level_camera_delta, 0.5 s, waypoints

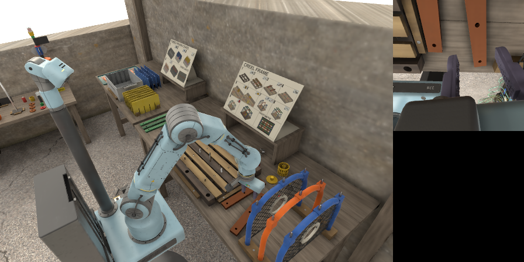R 145 822 657, 0 100 0, 74 0 -68, 44. Base. Camera 950, -5 60 80, 100 8 0

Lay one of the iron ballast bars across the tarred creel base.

R500500501500500500500 B501487500
